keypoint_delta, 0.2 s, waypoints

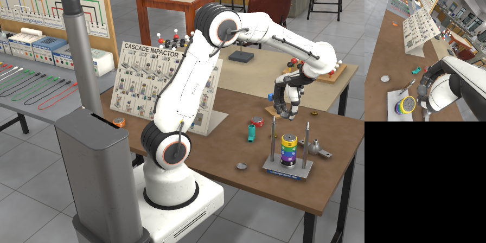R 319 842 1409, -1 100 0, -38 0 92, 33, tips 22 39 176, 34 93 179, 9 92 178, -14 59 83, -31 58 75. Base. Camera 1083, -4 52 85, 100 7 0

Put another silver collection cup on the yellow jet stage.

R513537477495499512511499488t499506499i500496499m500497499r500500500l501499501 B499499500
